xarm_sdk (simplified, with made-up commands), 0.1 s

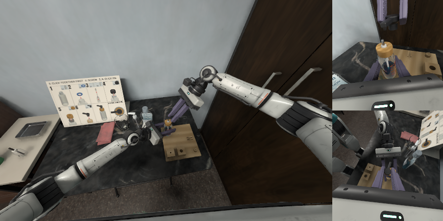R 499 -60 905, -18 56 -81, 96 29 -1, 24. L 527 -59 775, 47 -77 -44, -85 -52 0, 47. Base. Head -4 48. Camera 149 -5 1349, 67 -4 -74, -7 -100 0
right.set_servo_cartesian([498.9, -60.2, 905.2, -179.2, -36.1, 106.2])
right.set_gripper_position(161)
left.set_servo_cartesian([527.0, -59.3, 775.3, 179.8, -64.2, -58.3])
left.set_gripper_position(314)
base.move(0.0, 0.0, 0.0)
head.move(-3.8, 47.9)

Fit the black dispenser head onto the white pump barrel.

right.set_servo_cartesian([515.2, -41.3, 896.2, -180.0, -35.9, 106.3])
right.set_gripper_position(79)
left.set_servo_cartesian([527.3, -59.0, 775.2, 179.9, -64.2, -58.4])
left.set_gripper_position(270)
head.move(-3.8, 47.8)
